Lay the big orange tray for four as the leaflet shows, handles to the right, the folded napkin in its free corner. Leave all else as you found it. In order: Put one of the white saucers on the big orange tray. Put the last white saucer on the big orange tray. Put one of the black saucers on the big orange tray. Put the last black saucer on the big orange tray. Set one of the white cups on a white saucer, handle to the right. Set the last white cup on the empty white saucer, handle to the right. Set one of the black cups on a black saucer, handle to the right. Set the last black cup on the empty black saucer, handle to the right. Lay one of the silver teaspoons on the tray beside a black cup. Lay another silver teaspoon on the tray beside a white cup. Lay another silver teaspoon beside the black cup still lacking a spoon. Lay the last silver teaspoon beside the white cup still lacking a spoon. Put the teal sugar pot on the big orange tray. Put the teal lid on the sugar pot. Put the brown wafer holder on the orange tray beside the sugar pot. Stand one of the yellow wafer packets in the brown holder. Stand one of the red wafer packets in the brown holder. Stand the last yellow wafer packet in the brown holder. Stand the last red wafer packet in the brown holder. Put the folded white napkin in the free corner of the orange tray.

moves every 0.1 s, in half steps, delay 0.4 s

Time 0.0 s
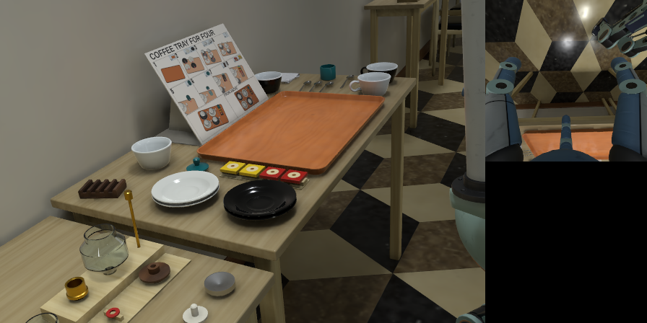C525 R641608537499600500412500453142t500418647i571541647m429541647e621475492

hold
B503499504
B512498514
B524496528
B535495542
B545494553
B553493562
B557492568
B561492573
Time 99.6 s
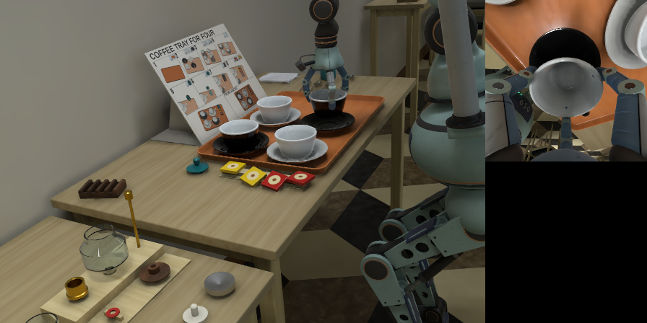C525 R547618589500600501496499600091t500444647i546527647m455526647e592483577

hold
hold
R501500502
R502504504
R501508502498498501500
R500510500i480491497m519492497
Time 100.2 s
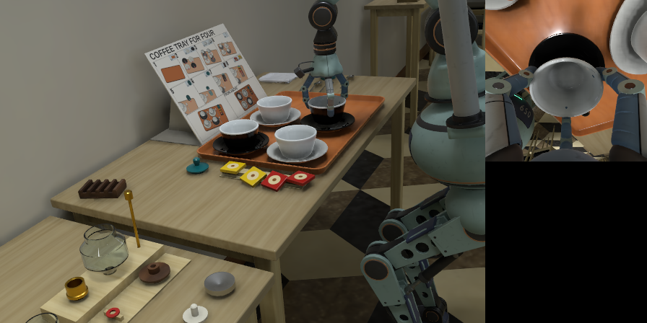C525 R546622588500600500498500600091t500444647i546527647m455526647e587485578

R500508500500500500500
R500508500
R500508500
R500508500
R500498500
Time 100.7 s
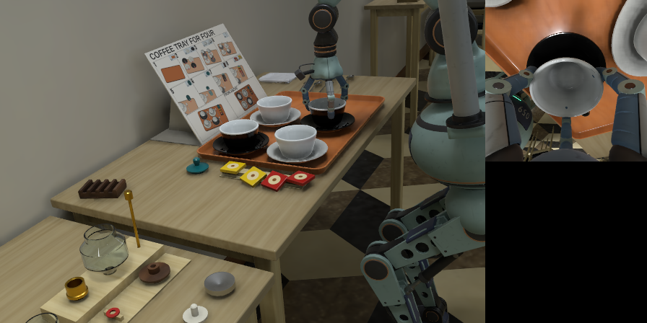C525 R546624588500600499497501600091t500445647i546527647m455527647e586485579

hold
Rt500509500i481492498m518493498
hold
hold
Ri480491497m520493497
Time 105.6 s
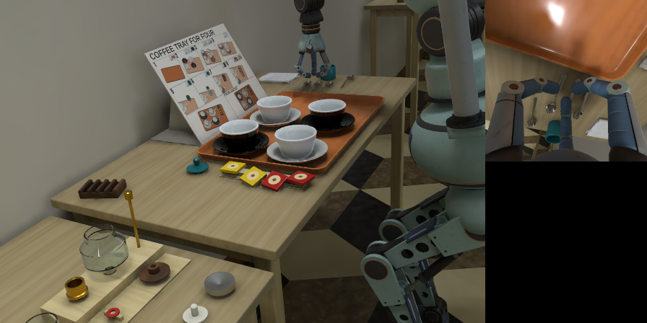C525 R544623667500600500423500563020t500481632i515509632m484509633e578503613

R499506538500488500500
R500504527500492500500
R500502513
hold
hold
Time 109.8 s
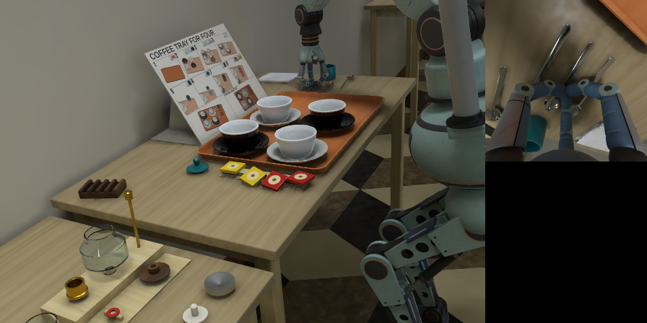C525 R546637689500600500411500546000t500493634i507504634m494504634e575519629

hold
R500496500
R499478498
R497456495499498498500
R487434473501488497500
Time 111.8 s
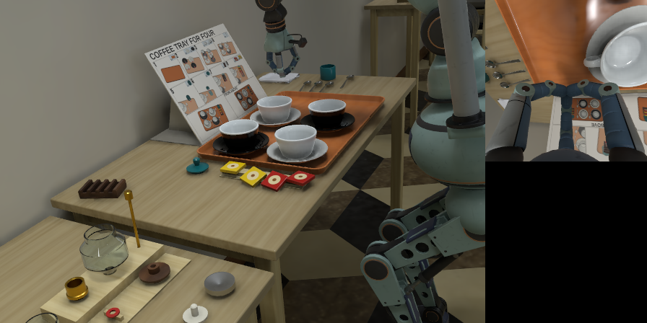C525 R518610632510598515408515463000t500493633i507504633m494504634e571495590

R450518398500458487500
R454544407498460487500
R466570432499472489500
R479588457499482494500
R491578482t500502498
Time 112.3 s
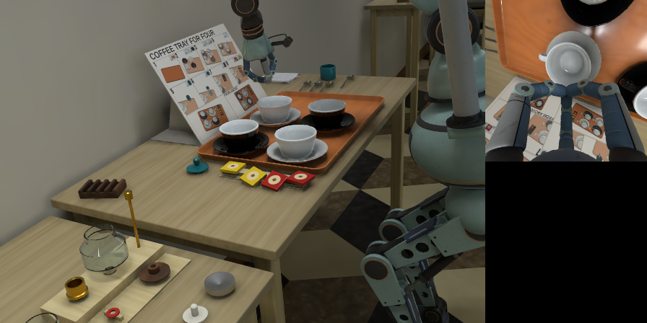C525 R503606603515596522435527429000t500493633i507504633m494504634e564497579

R497554495498498501500
R500526500
R500508500
hold
Rm504499497
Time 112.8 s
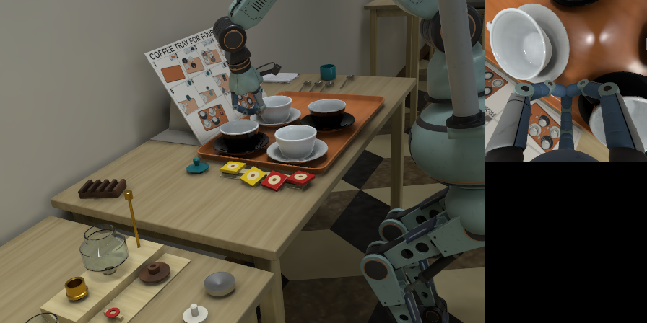C525 R495622587518595526456532416000t500493633i507504633m494504634e550509573

hold
hold
R504478504t500501498i498499498m502499497
R509456513501504502500t500495499i502502499m497503498
R528444538501516506500t500489500i508505500m491506499
R548446566500526509500t500488501i509506500m490507500
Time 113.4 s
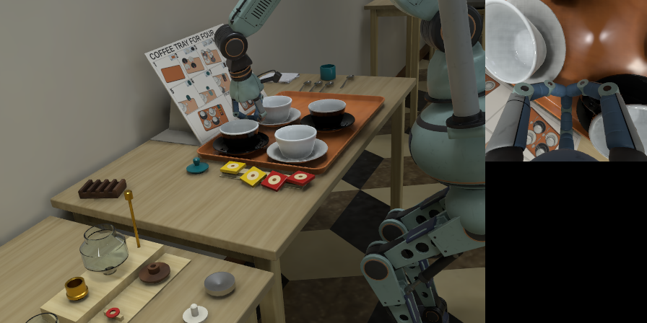C525 R495627587517595526456531416000t500492633i507504633m494504634e549510573

R562466585499532512500t500492501m492505501
R569488595499536512500t500497500m496502501
R571502599499538512500m498500500
R571508599499540512500t500501499
R573510598499538512500m500499500
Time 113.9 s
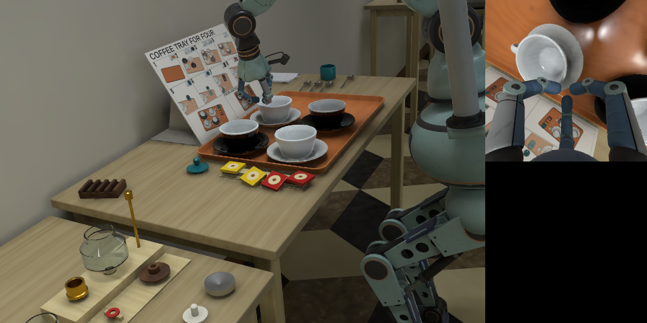C525 R503616597515596523443528423018t500481633i514508632m486510632e558502577

R573512598498538510500t500501500
R573512598498540510500
R572512601498540510500
R574512600498538510500
R572512596497538508500
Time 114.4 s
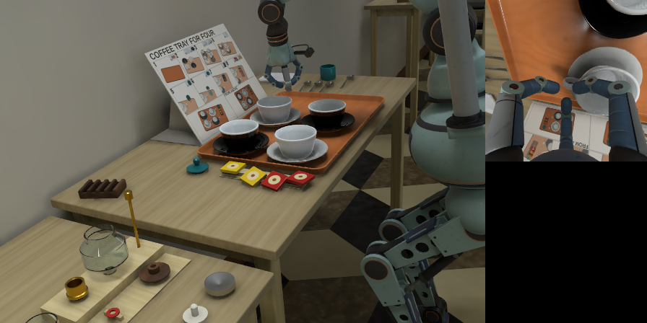C525 R522617624511598517416518448022t500481632i516510632m483510633e570495587

R573512598497540508500
R571514599497540508500
R571514599498538505500
R573514598496540506500
R573512598496540506500
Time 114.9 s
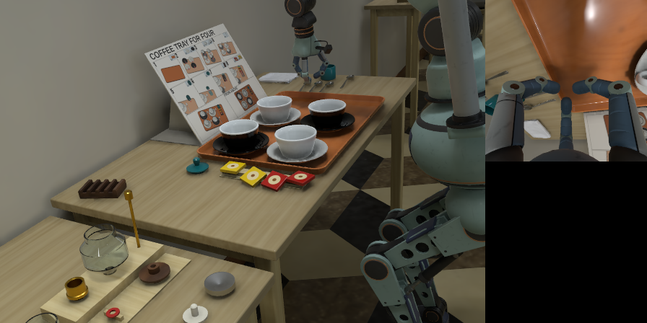C525 R542620651507599510402509483022t500481633i516510632m484510633e577495599

R572512596496540504500
R568512592496538504500
R564512584497534504500
R550510565499526503500
R532506542499518503500
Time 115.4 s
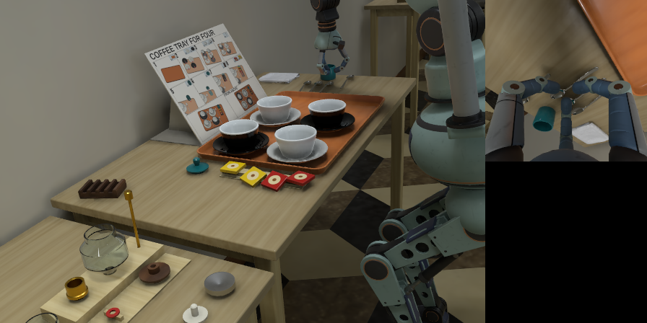C525 R562624678503600503402502521022t500481633i516510632m484510633e583502615

R515502522
hold
hold
hold
hold
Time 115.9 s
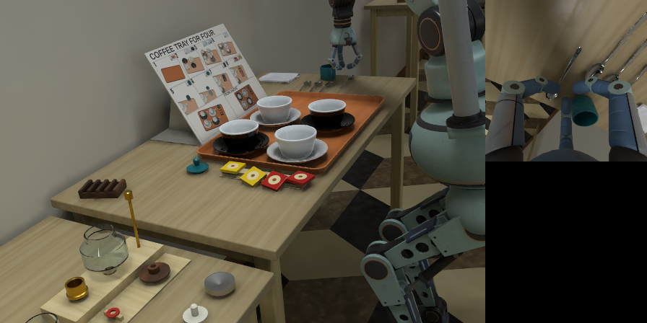C525 R575626696500600500411500545022t500481633i516510632m484510633e590510629

R504506507500502500500
R509516513
R507532510
R502542504
R500540500
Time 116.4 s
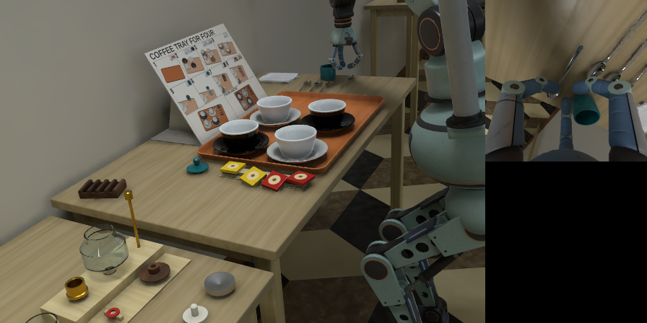C525 R575626696500600500411500545022t500481633i516510632m484510633e590511629

R500532500
R500524500
R500518500
R500510500
R500504500
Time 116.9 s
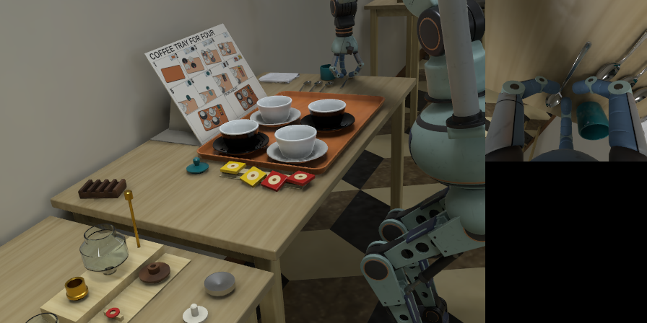C525 R576635698500600500411500545022t500481633i516510632m484510633e589516634

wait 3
R500502500
R500506500
R500510500
R500510500
R500510500
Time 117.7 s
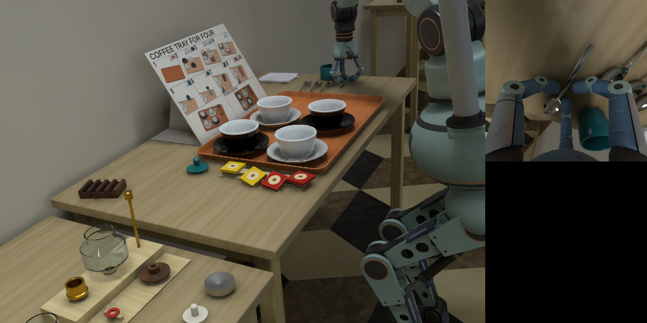C525 R576639698500600500411500545022t500481633i516510632m484510633e589518635

R500500500
hold
Ri500499500
hold
hold
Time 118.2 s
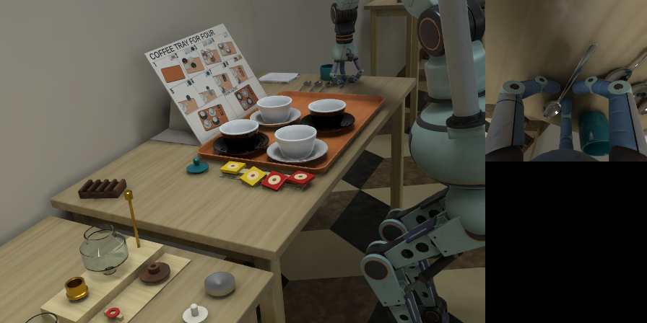C525 R576641698500600500411500545021t500481632i516510632m484510632e589519636

hold
R500494500t500502500i498500501m502498500
R500488500t500505500i496498501m504497500
R500490500i496498500m504497500
Rt500505500i495497500m505498500
Rt500504500i495497500m505498500
Rt500504500i495497500m505498500
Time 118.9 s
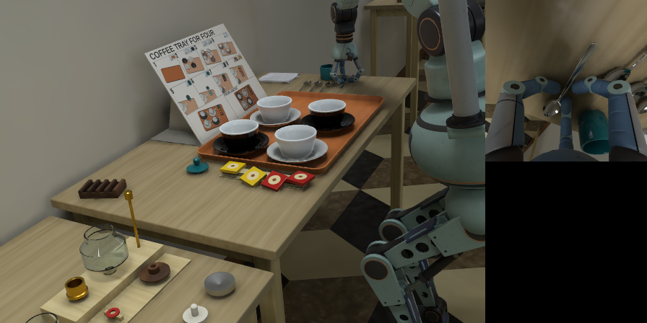C525 R576640698500600500411500545020t500482633i516509633m485509633e589519636

Rt500499500i495497500m505497500
Ri495497499m505496499
R500500500i495497499m505496499
Rt500504498i498498497m502498497
Ri498499497
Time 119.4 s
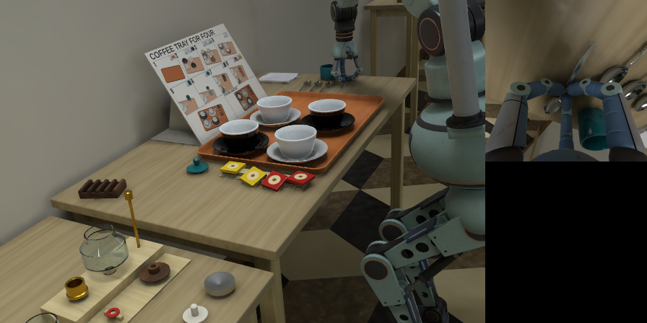C525 R576639698500600500411500545007t500488633i510506633m491506633e589518635

Rt500505498i497499497m502499497
hold
hold
hold
R499498498
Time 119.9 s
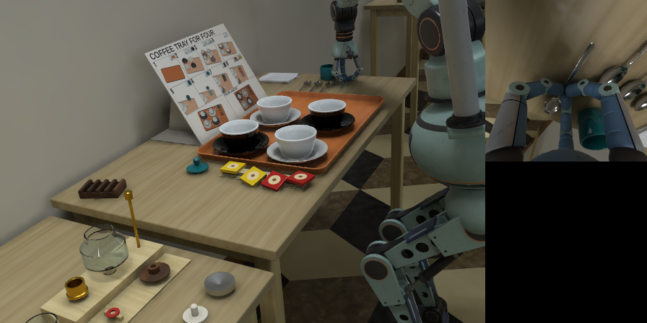C525 R576639698500600500411500545003t500488633i507504633m493504632e589518635

R501482493500496500500
R502464481500490500500
R505458446498476501500
R505460411497458504500
R501466388497448504500
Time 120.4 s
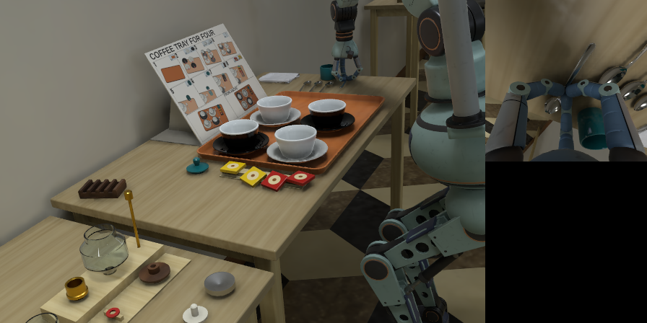C525 R576638698500600500411500545003t500489632i507504633m493505632e589518635

R498470383497444504500
R493474381496442506500
R487474379496442506500
R480474383498442505500
R474476384498442505500
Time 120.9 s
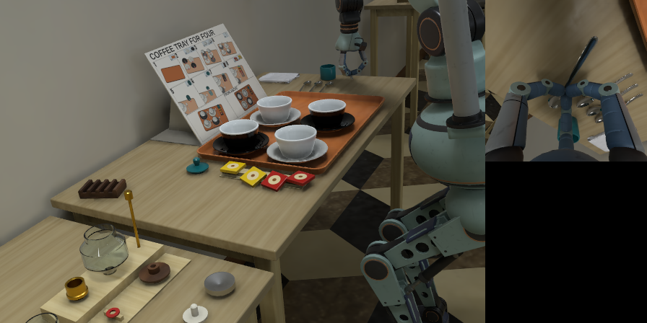C525 R577629680498600499402498518002t500489632i507504632m493504632e590504622

R467476384499442507500
R462476387499442507500
R456484388499442507500
R451496388499442507500
R451520401500448509500
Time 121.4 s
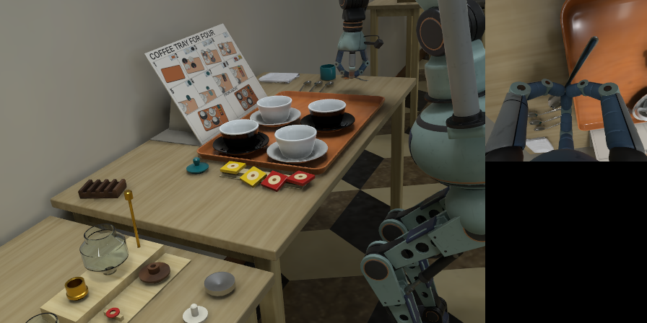C525 R572621644494600497409493459002t500489632i507504632m493504632e592490600

R457542421499458507500
R472552452500474504500
R487548482499490503500
R496528497
R498508501
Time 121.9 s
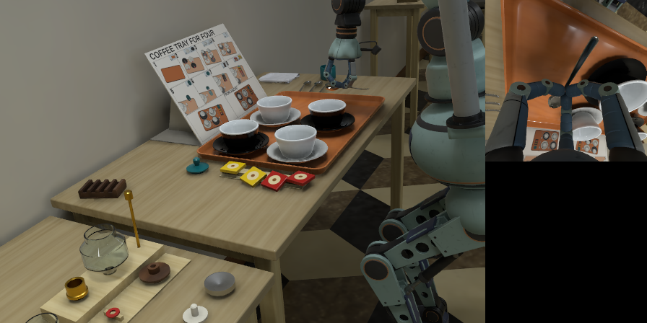C525 R560621615489599494442489419002t500489632i507504632m493504632e594484585

hold
hold
hold
R502504499496502504500
R502506499489504510500
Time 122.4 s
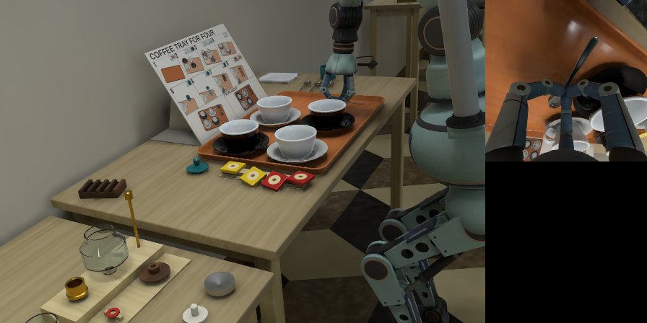C525 R557629611489599493449488415002t500489632i507504632m493504632e587488590

R500508500486506516500
R498510501481508520500
R498514501482508518500
R496516502486506512500
R496512502
R498504501499500503500
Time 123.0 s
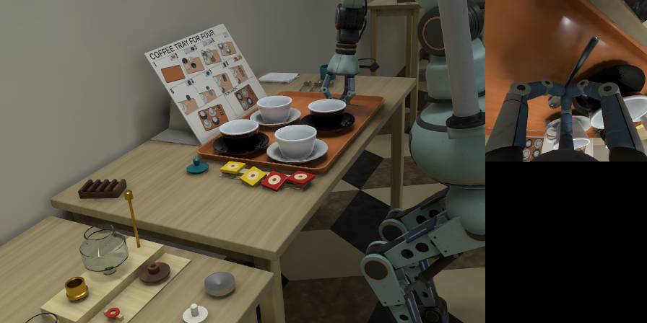C525 R557630611481597487448479417002t500489632i507504632m493504632e586489593

hold
hold
hold
R500500500502500495500
R500502500506500490500
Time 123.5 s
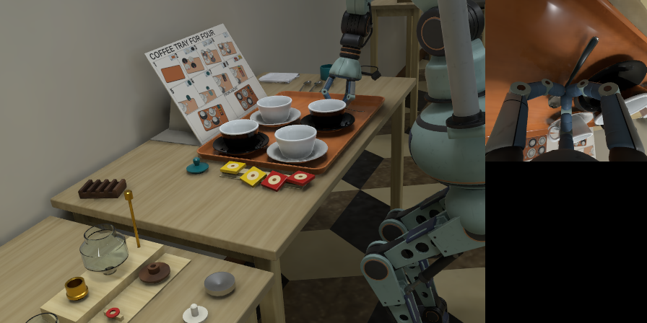C525 R556633611471593478447466422002t500489632i507504632m493504632e585492600

R500504500510500484500
R501504502511498481500
R499506503510498484500
R498506501509500487500
R498508501505500493500
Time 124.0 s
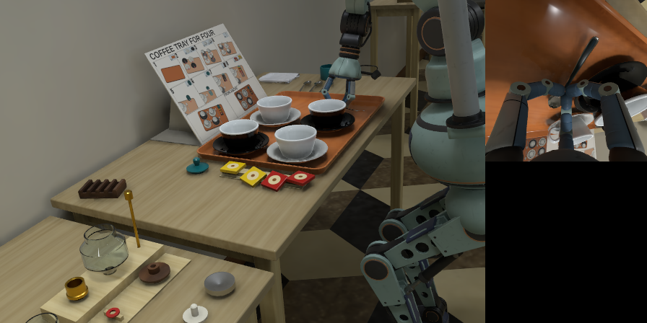C525 R556633611475595480446469422002t500489632i507504632m493504632e584492599

R500510500
hold
R500502500
hold
hold
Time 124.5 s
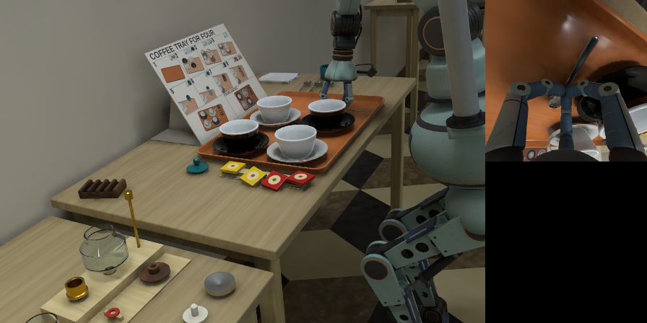C525 R557635611488599488443483419002t500489632i507504632m493504632e582492596

Rt500502499i498499498m502499498
Rt500499499i502501499m499500499
Rt500496500i505503500m495503500
Ri506503501m494503501
Rt500496501i505503501m494503501
Rm497501500
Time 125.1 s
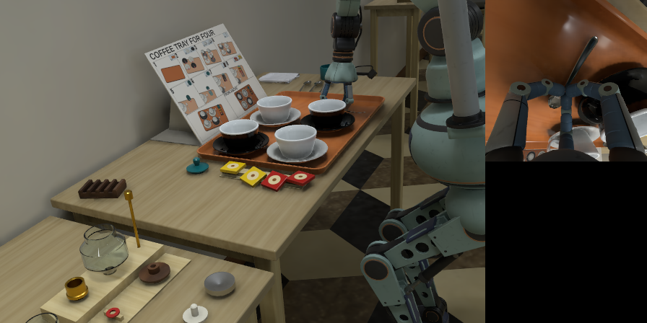C525 R557636612488599488443483419002t500489632i507504632m493504632e581492597

Rt500499500
hold
R500488500
R500466500
R501456511502506499500
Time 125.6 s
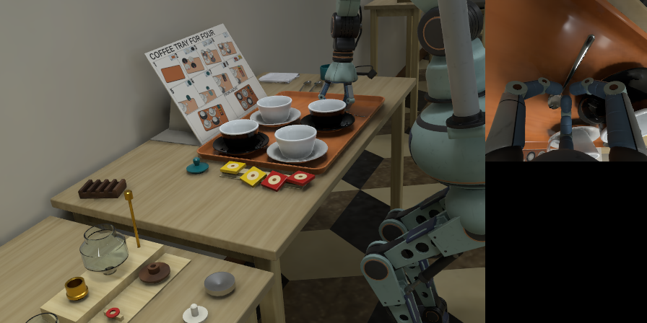C525 R557636612488599488443483419015t500484633i513508633m487508632e581492597

R500458531501520497500
R496468560499536494500
R494482588498554492500
R493494604500564491500
R492500611500568491500
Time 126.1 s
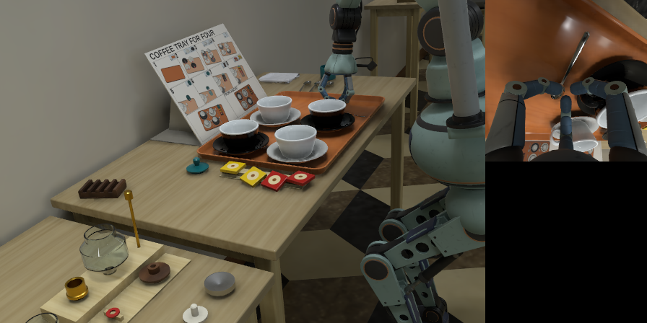C525 R557629613487599489440484421015t500484632i513508633m487507632e585489592

R493502613501570493500
R492502611504570494500
R493502608504570494500
R491502609503570496500
R493502608504568498500
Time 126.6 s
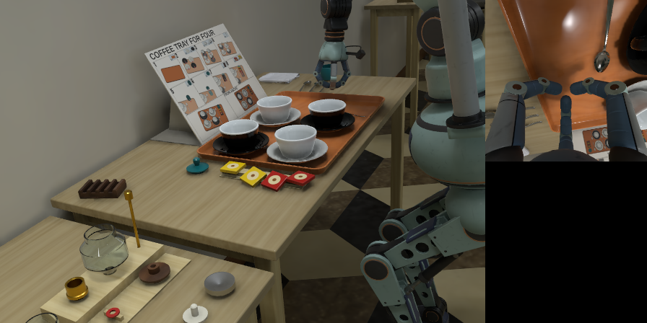C525 R555625639490599493407488465015t500484632i513508633m487507632e586491599

R495502603505564497500
R495502585504554498500
R494502561504540498500
R497502535502524499500
R500500513
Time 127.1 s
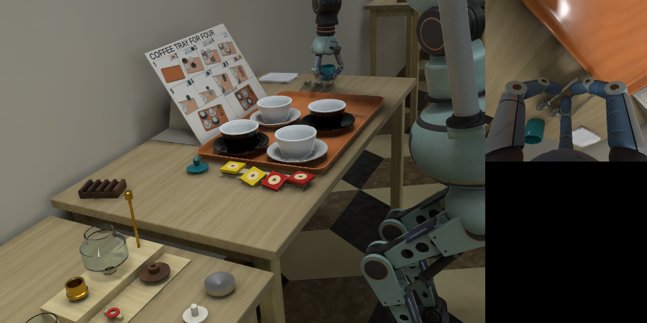C525 R553626669493600500404493528015t500484632i513508633m487507632e583500613

hold
R500500500503500501500
hold
R499500498
hold
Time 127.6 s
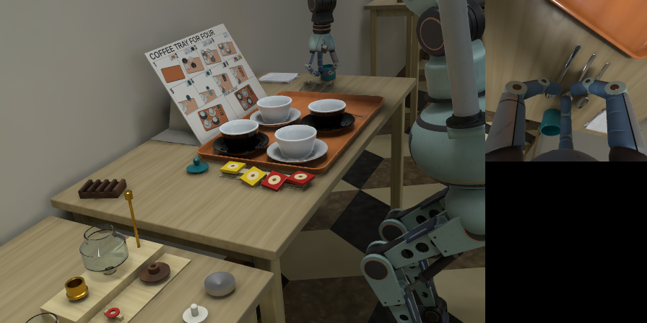C525 R553626681494600503415494552015t500484632i513508633m487507632e582506620

hold
hold
R506504508t500497500i503501500m497502500
R512512514498500501500
R510530511
R505544506i501501500
